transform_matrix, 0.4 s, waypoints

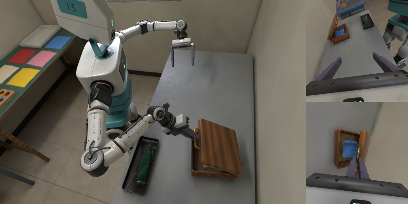R 479 -387 232, 64 -11 -76, 75 -12 65, 10. L 493 161 228, -10 -76 -65, -94 29 -20, 126. Base. Camera 380 -800 1052, -9 63 -77, 99 -3 -15
right matrix: 0.163 0.753 0.638 0.479 0.987 -0.122 -0.109 -0.387 -0.004 0.647 -0.762 0.232; gripper: 0.010
left matrix: -0.339 -0.936 -0.100 0.493 -0.584 0.292 -0.758 0.161 0.738 -0.198 -0.645 0.228; gripper: 0.126
base: 0.000 0.000 0.000

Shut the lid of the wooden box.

right matrix: 0.165 0.757 0.632 0.461 0.986 -0.128 -0.104 -0.382 0.002 0.641 -0.768 0.199; gripper: 0.009
left matrix: -0.342 -0.935 -0.097 0.493 -0.592 0.294 -0.750 0.162 0.729 -0.200 -0.654 0.228
